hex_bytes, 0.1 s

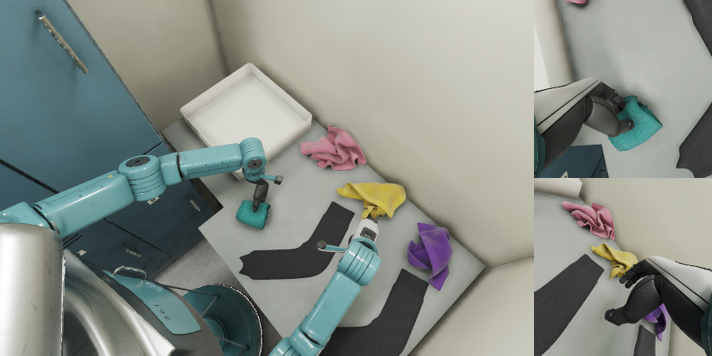R 191 841 201, 0 100 0, 58 0 82, 60, tips 15 9 124, 21 84 125, 4 84 125. L -94 905 331, -23 69 -69, -21 -73 -65, 20, tips 15 -33 124, 21 -67 125, 4 -69 125. Base. Camera 1744, -6 90 43, 100 7 0

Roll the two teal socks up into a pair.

8008008008008008006168008008008008008008008008007FE7DD7E688680A7F687B80181B801800800800800800800800800800
